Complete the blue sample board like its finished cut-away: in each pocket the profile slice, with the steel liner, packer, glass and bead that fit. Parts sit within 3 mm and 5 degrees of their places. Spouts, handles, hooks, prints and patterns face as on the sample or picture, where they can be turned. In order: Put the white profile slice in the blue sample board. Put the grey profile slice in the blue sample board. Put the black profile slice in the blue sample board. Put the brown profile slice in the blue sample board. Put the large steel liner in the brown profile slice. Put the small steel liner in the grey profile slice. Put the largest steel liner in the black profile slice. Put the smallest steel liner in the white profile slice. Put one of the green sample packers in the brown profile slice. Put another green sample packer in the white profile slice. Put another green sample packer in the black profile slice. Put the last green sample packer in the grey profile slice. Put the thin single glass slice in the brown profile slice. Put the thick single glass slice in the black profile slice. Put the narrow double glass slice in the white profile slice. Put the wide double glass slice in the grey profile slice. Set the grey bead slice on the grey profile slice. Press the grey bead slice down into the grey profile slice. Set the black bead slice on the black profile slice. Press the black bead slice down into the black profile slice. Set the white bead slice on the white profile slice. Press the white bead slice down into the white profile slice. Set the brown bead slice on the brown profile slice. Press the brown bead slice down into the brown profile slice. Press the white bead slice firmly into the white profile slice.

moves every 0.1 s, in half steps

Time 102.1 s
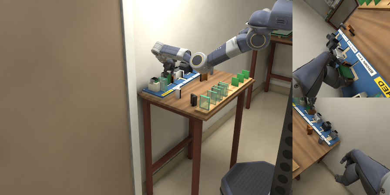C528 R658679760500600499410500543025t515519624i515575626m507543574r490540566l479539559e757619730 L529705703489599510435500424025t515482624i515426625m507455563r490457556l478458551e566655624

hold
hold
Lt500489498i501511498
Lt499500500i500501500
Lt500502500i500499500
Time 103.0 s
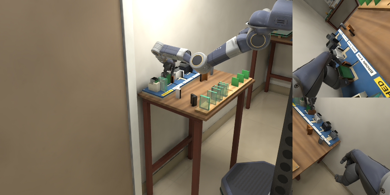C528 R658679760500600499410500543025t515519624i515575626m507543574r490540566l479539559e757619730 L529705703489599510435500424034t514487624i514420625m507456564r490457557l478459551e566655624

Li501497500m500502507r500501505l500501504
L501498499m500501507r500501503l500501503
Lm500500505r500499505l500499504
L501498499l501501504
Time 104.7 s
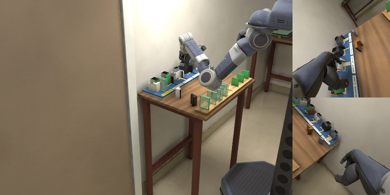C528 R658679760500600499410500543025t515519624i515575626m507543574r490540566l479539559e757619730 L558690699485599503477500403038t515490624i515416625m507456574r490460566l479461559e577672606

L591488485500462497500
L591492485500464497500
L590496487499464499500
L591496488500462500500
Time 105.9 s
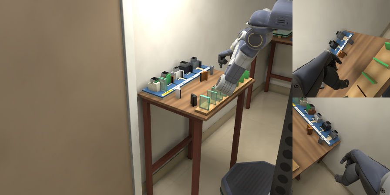C528 R658679760500600499410500543025t515519624i515575626m507543574r490540566l479539559e757619730 L616691691488599492557500418038t515490624i515416625m507456574r490460566l479461559e600685621

L543510494500482500500e524504527
L539510495500484497500e563520508
L537512494500484497500e594528491
L539522489499482501500e590524484
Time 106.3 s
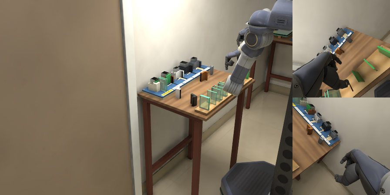C528 R658679760500600499410500543025t515519624i515575626m507543574r490540566l479539559e757619730 L625693690491599491568499427038t515490624i515416625m507456574r490460566l479461559e613689623

L539526489499480501500e570514485
L526524493500484500500e543508488
L513518496500492500500e519504491
L503510497
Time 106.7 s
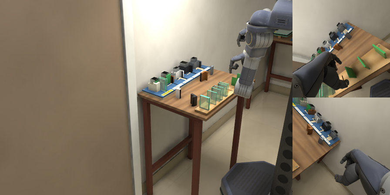C528 R658679760500600499410500543025t515519624i515575626m507543574r490540566l479539559e757619730 L631699689491599489576499435038t515490624i515416625m507456574r490460566l479461559e623691620

hold
hold
L503498497
hold
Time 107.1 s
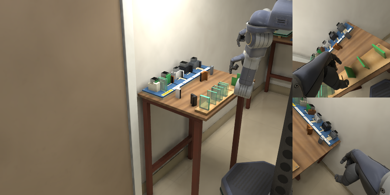C528 R658679760500600499410500543025t515519624i515575626m507543574r490540566l479539559e757619730 L631699689491599489576499435038t515490624i515416625m507456574r490460566l479461559e623691620

hold
hold
L500514497503498500500
L501528499503496500500t500499500
L500532497t500494500i500505500
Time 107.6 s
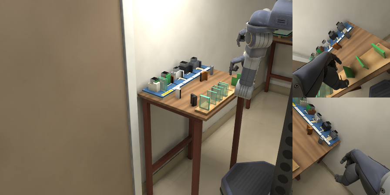C528 R658679760500600499410500543025t515519624i515575626m507543574r490540566l479539559e757619730 L631702689491599489577500436038t515490624i515416625m507456574r490460566l479461559e623691618

L500526497t500496500i500503500
L500518497t500495500i500505500
L500508497501500501500t500496500i500505500
L500502497
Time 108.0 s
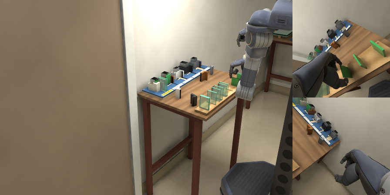C528 R658679760500600499410500543025t515519624i515575626m507543574r490540566l479539559e757619730 L631706689491599490577500436030t515484624i515422626m507456574r490460566l479461559e624692615

Lt500497500i500505500
L500500497t500497500i500502500
Lt500499500
Lt501492499i501509499m500500499r500500499l500500499
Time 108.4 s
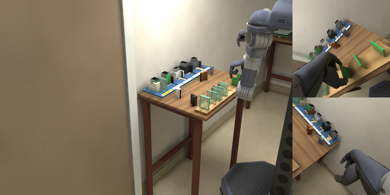C528 R658679760500600499410500543025t515519624i515575626m507543574r490540566l479539559e757619730 L631706689491599490577501436027t515483624i515424626m507456574r490460566l479461559e624692615

Lt501484497i502517496m500500497r500500497l500500497
L500496497t501479496i502522495l501500497
L496480498500508500500m500500497r500500497
L490462501500518500500t501478495i502521495m500500497r500500497l501499497
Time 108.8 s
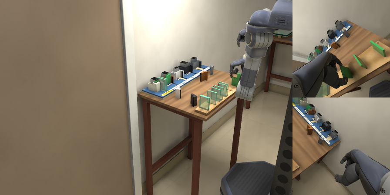C528 R658679760500600499410500543025t515519624i515575626m507543574r490540566l479539559e757619730 L630705689491599490575500434025t515482624i515426625m507456571r490460563l479461556e624692615

L474446507500528500500t502478495m500500497
L458438513499534501500m500500497r500500497
L444444518500538503500m500500497r500500497l500500498
L435454521501538501500
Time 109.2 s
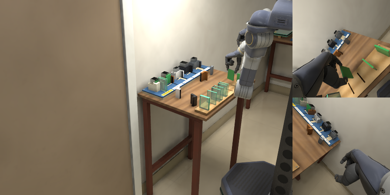C528 R658679760500600499410500543025t515519624i515575626m507543574r490540566l479539559e757619730 L622693692488599492557500418025t515481624i515426625m507456567r490460560l479460554e622691618

L429462523500538500500m500500497r500499497l500499498
L428468524500538503500
L425476524500538503500
L422480524500538503500m500499498r499499499l500499499
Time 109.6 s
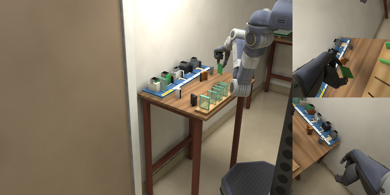C528 R658679760500600499410500543025t515519624i515575626m507543574r490540566l479539559e757619730 L606686698485599495532500405025t515481624i515426625m507456564r490459557l479459552e617690621

L422484524501538501500
L422488524501538501500
L422490524501538501500t501478495r500498499
L422492527500538503500
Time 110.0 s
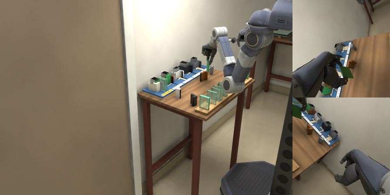C528 R658679760500600499410500543025t515519624i515575626m507543574r490540566l479539559e757619730 L589683704483599500504500400025t515481624i515426625m507455563r490458556l478458551e609687626

L422496527500538503500
L422498524501538501500
L422502524501538501500
L421504525501538501500
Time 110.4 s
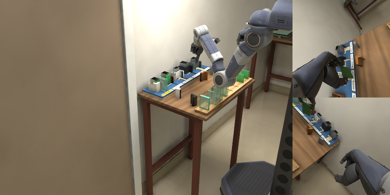C528 R658679760500600499410500543025t515519624i515575626m507543574r490540566l479539559e757619730 L572683711483598504475500403025t515481624i515426625m507455563r490457556l478458551e598681632

L421508525501538501500
L422514524501538501500
L427524523503538503500
L432532520503536503500
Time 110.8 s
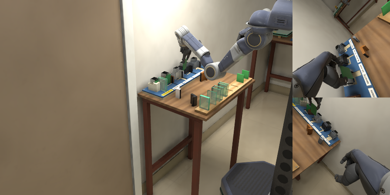C528 R658679760500600499410500543025t515519624i515575626m507543574r490540566l479539559e757619730 L555687717484598510449500414025t515481624i515426625m507455563r490457556l478458551e587671637

L453540513501530501500
L474542507501520501500
L492534500501510501500
L499520499
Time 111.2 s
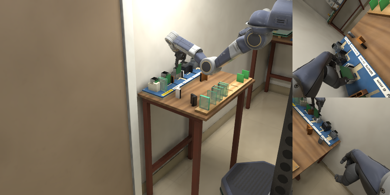C528 R658679760500600499410500543025t515519624i515575626m507543574r490540566l479539559e757619729 L548695720486598513436501423025t515481624i515426625m507455563r490457556l478458551e582666640

L502510496
hold
L500500497
hold
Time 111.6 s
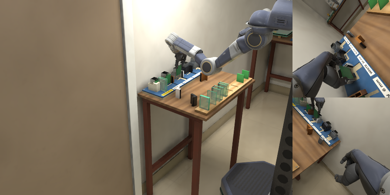C528 R658679760500600499410500543025t515519624i515575626m507543574r490540566l479539559e757619730 L548697720485598513436501423025t515481624i515426625m507455563r490457556l478458551e583666640

hold
hold
L500512503497500500500
L498524510497502500500
L497524511497502500500
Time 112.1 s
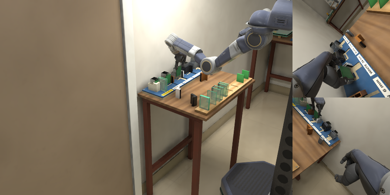C528 R658679760500600499410500543025t515519624i515575626m507543574r490540566l479539559e757619730 L547699721485598512435500424025t515481624i515426625m507455563r490457556l478458551e583665641

L498518507500502500500
L498512504500502500500
L500506503
L499506501
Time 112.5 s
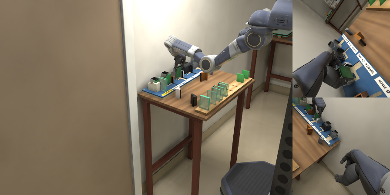C528 R658679760500600499410500543025t515519624i515575626m507543574r490540566l479539559e757619730 L547702723486598511434499425025t515481624i515426625m507455563r490457556l478458551e582664642

L499510499499500499500
L499510499496500496500
L497508497495498494500
L499504496
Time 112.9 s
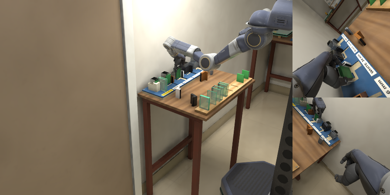C528 R658679760500600499410500543025t515519624i515575626m507543574r490540566l479539559e757619730 L546705723489599508435499424025t515481624i515426625m507455563r490457556l478458551e581661644

hold
hold
hold
Lt501484497i502516497
L500500497t501494499i501505499
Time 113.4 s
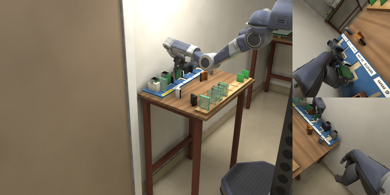C528 R658679760500600499410500543025t515519624i515575626m507543574r490540566l479539559e757619730 L546705723489599508435499424026t515482624i515425625m507455563r490457556l478458551e581661644

Lt500501500i500499500
Lt500502500i500498500
Lt500503500i500497500
Lt500504500i500496500
L500498497t500505500i500495500m500501505r500502504l500500503
Li500495500m500502507r500501503l500501503
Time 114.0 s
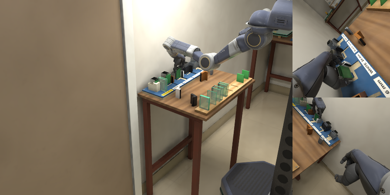C528 R658679760500600499410500543025t515519624i515575626m507543574r490540566l479539559e757619730 L546705723489599508435499424034t514487624i515420625m507456565r490458558l478459552e581661644

Li500497500m500502508r500502507l501502506
L500494497i500499500m500500506r500501504l500501504
L504478496500508500500m500499505r500500504l500500503
L513458494501518501500t500501500i500499500r500500502l500500502
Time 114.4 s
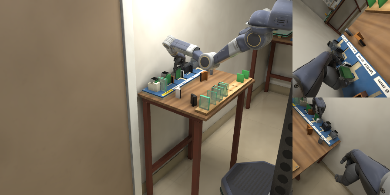C528 R658679760500600499410500543025t515519624i515575626m507543574r490540566l479539559e757619730 L547702723489599508432499427036t514489624i515418625m507457573r490459563l478460557e581661644

L533442489503528500500r500500502
L553436484504534502500r500500502
L568442482504536502500r500500502l500500501
L578454479501536501500r500501501
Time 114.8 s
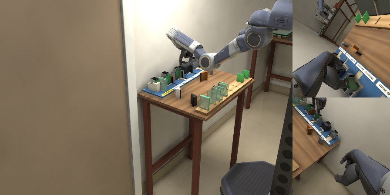C528 R658679760500600499410500543025t515519624i515575626m507543574r490540566l479539559e757619729 L559689720490599514416499446037t514489624i515417625m507456574r490459565l478460559e582662644

L582466478503536500500r500501501
L585472478504538502500l501501501
L588478475503538500500
L588482475503536500500
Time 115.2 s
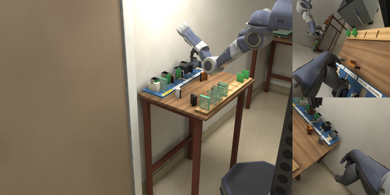C528 R658679760500600499410500543025t515519624i515575626m507543574r490540566l479539559e757619730 L578684716493598519404499471037t514489624i515417625m507456574r490460566l479461560e586666644

L589488477504536499500e506514489
L589492477504536499500e490506480
L586496476504536499500e481500479
L586498476503538497500e481496482
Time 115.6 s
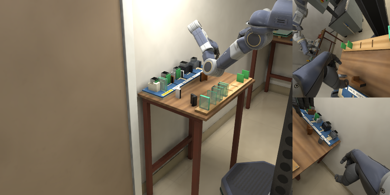C528 R658679760500600499410500543025t515519624i515575626m507543574r490540566l479539559e757619730 L597682711499597523400499498037t514489624i515417625m507456574r490460566l479461560e586669640

L588502478503538497500e480492486
L588504478504536499500e478488490
L589510477504536499500e478486493
L586514476503536497500e480482499
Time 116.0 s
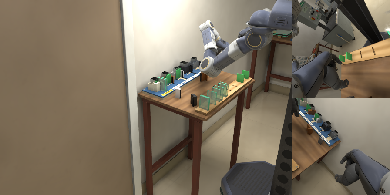C528 R658679760500600499410500543025t515519624i515575626m507543574r490540566l479539559e757619730 L617684707506597525404499526037t514489624i515417625m507456574r490460566l479461560e581667637

L585518478504536496500e497492508
L583524479504536496500e516506515
L580536479503536497500e526512517
L572544481503536497500
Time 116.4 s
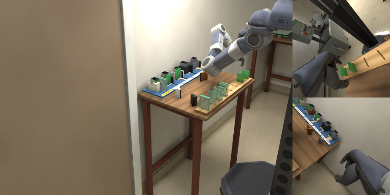C528 R658679760500600499410500543025t515519624i515575626m507543574r490540566l479539559e757619730 L635690703514596525414500551037t514489624i515417625m507456574r490460566l479461560e583667640

L552546486503530497500
L530544489503522497500
L515532492501514499500
L506518495501510499500
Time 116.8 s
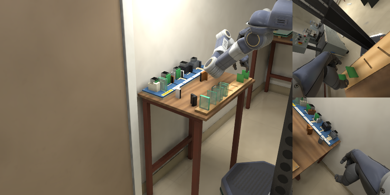C528 R658679760500600499410500543025t515519624i515575626m507543574r490540566l479539559e757619730 L641699701519595523423500564037t514489624i515417625m507456574r490460566l479461560e587669641

L501508499
hold
hold
L500498497
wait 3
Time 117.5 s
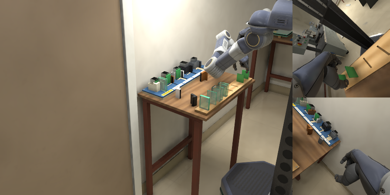C528 R658679760500600499410500543025t515519624i515575626m507543574r490540566l479539559e757619730 L641699701520595523424500565037t514489624i515417625m507456574r490460566l479461560e588669641

L500512497
L499526499t500499500i500501500
L499530499
L500524497t500496500i500505500
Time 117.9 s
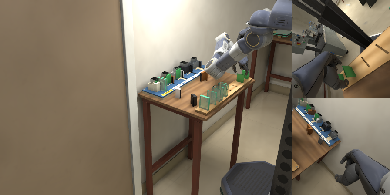C528 R658679760500600499410500543025t515519624i515575626m507543574r490540566l479539559e757619730 L641704702520595523424500565037t514489624i515418625m507456574r490460566l479461560e589671640

L500516497t500495500i500505500
L500510497i500505500
Lt500496500i500505500
Lt500496500i500505500
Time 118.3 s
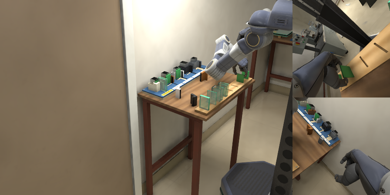C528 R658679760500600499410500543025t515519624i515575626m507543574r490540566l479539559e757619730 L641707701520595523424500565029t514484624i515423625m507456574r490460566l479461560e589671640

Li500505500
Lt501498500i501503500
Lt501490498i501510498m500500498r500500498l500499498
Lt502482496i502518496m500500497r500500497l500500497
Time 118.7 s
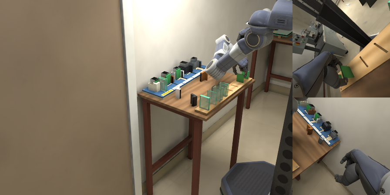C528 R658679760500600499410500543025t515519624i515575626m507543574r490540566l479539559e757619730 L641706701520595523424500565026t515482624i515426625m507456573r490460565l479461559e589671640

L500496497500498500500t501479496i502520495l501500497
L496480498500490500500t502478496i503521495m500500497r500500497l501500497
L490462501501482499500t501479496m500500497r500500497
L478446509501474499500i503522495m500500497l500500498
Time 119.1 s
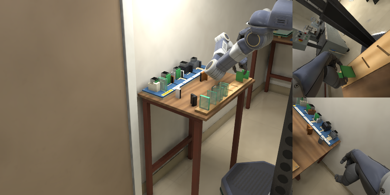C528 R658679760500600499410500543025t515519624i515575626m507543574r490540566l479539559e757619730 L639701702518595526418500557025t515481624i516426625m507456569r490460561l479461555e588672639

L464440516501466499500m500500497r500500497l500500498
L451444523501462499500e475486490
L442454525501462499500m500500497r500499497l500499498
L438462529500462500500
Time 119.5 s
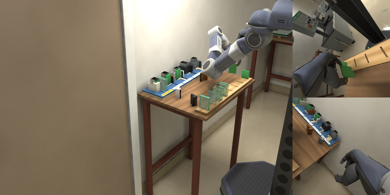C528 R658679760500600499410500543025t515519624i515575626m507543574r490540566l479539559e757619730 L628690708511595530405501532025t515481624i516426625m507456566r490460558l479460553e584669637

L435470532501462501500m500500497l500499498
L432476532503462500500r499499498
L432480532503462500500
L430484533501462501500m500499499l500499499
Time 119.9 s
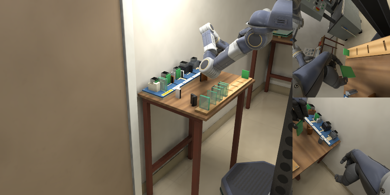C528 R658679760500600499410500543025t515519624i515575626m507543574r490540566l479539559e757619730 L613685716502594533400500504025t515481624i516426625m507456564r490459557l478459551e581667635

L429486534501464501500
L429490534503464500500m500499499r500498499
L432494535503462500500e486486496
L432496535503462500500
